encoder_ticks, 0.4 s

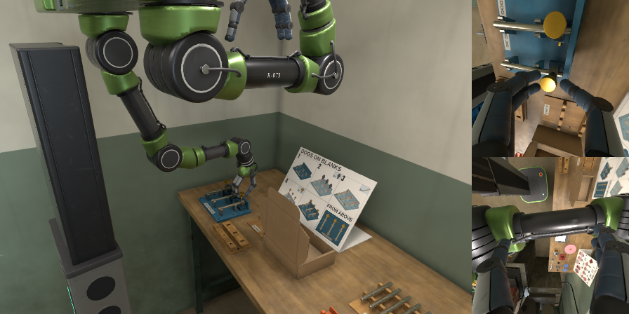R joints 0 78 130 0 112 0, 261 -219 1630, 0 0 -100, 100 0 0, 126, tips 0 -75 146, 12 74 147, -12 74 147. L joints 1 14 75 4 -63 170, 569 223 943, -24 3 -97, 96 -14 -24, 30, tips 0 24 145, 12 -23 147, -12 -23 147. Torso joints 835. Base. Camera -189 -737 1642, 55 74 -39, 80 -60 0
2044,2934,3532,2045,3322,2050,126,0,-75,146,12,74,147,-12,74,147,2055,2211,2896,2098,1334,3982,30,0,24,145,12,-23,147,-12,-23,147,835,0,0,2048

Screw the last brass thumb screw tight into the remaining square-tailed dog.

2044,2934,3532,2045,3322,2050,126,0,-75,146,12,74,147,-12,74,147,2054,2211,2895,2100,1336,3977,20,0,20,145,12,-18,147,-12,-17,147,835,0,0,2048
